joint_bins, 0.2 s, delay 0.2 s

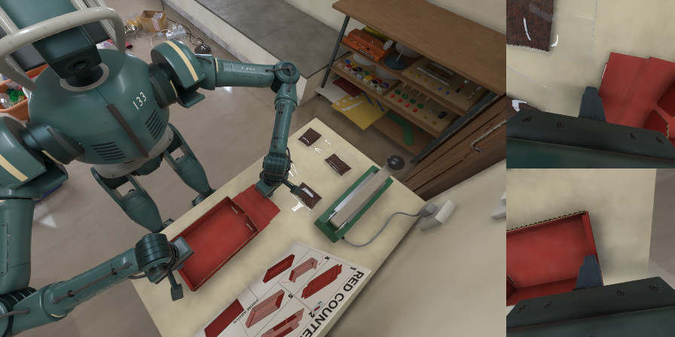R joints 68 35 -75 111 74 -99 74, 403 -116 69, 0 -1 -100, -2 -100 1, 0. L joints 74 58 -91 111 76 -79 53, 411 257 12, 1 1 -100, -2 -100 -1, 0. Torso joints 356. Base. Camera 597 -31 779, -34 36 -87, 69 73 3

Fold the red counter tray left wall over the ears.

128 128 128 128 128 128 128 0 128 126 128 128 128 127 130 0 128 128 128 128
